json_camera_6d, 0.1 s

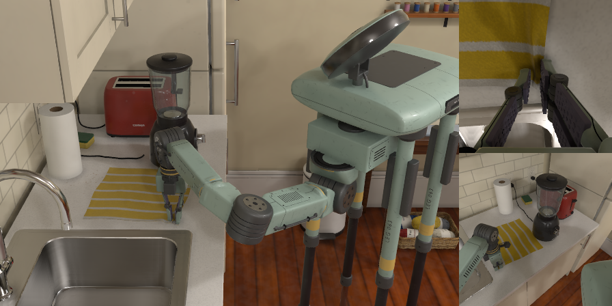R -162 182 1733, 0 88 48, 99 5 -9, 12. Camera 1017, 0 -88 -48
{"arm": {"position": [-0.162, 0.182, 1.733], "rotation": [0.101, -0.481, 0.871, 0.995, 0.046, -0.090], "gripper": 0.012}}

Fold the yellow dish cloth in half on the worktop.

{"arm": {"position": [-0.167, 0.185, 1.735], "rotation": [0.101, -0.483, 0.870, 0.995, 0.054, -0.085], "gripper": 0.007}}
